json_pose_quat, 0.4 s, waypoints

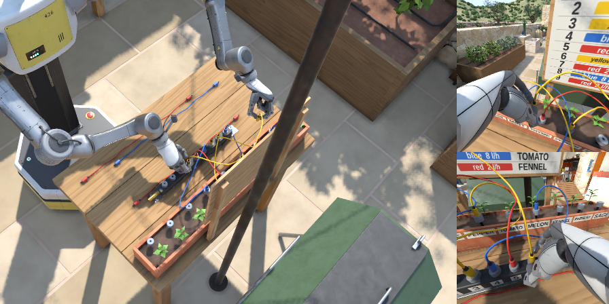R 684 164 58, 27 49 -83, 87 -50 -2, 14, tips 16 29 123, 18 72 124, 7 47 80, -11 43 71. L 788 414 234, 33 -47 -82, -82 -58 0, 0, tips 18 -41 122, 18 -64 124, 7 -49 67, -11 -47 60. Base. Camera 1230 -450 1708, -25 41 -88, 72 69 11
{"right": {"position": [0.684, 0.164, 0.058], "rotation": [0.154, -0.829, -0.477, -0.249], "gripper": 0.014, "thumb": [0.016, 0.029, 0.123], "index": [0.018, 0.072, 0.124], "middle": [0.007, 0.047, 0.080], "ring": [-0.011, 0.043, 0.071]}, "left": {"position": [0.788, 0.414, 0.234], "rotation": [0.138, 0.847, -0.439, 0.267], "gripper": 0.000, "thumb": [0.018, -0.041, 0.122], "index": [0.018, -0.064, 0.124], "middle": [0.007, -0.049, 0.067], "ring": [-0.011, -0.047, 0.060]}, "base": [0.000, 0.000, 0.000]}

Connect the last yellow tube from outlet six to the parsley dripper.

{"right": {"position": [0.684, 0.162, 0.062], "ring": [-0.010, 0.043, 0.070]}, "left": {"thumb": [0.019, -0.053, 0.117], "index": [0.021, -0.052, 0.119], "middle": [0.007, -0.049, 0.068]}}
